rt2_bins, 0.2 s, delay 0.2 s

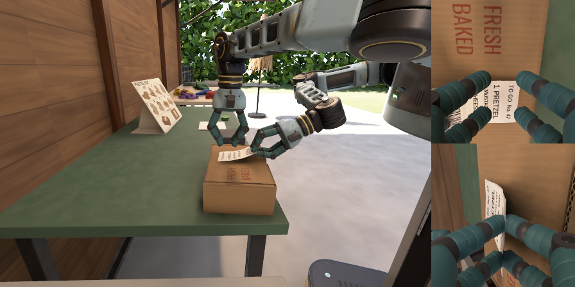R 492 81 896, 85 18 -50, -49 -11 -86, 0, tips 19 -3 130, 19 6 130, -19 4 130, -19 -6 130. L 564 145 940, 1 1 -100, 97 23 1, 20, tips 19 18 131, 19 -18 131, -19 -18 131, -19 18 131. Base. Camera 456 656 1122, 25 -90 -35, -96 -27 1

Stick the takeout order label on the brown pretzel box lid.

0 128 128 128 128 128 128 255 128 128 128 128 128 128 128 128 128 128 128 128 127 126 112 128 128 128 209 128 128 128 128 128 128 128 128 128 128 128 128 128 128 128
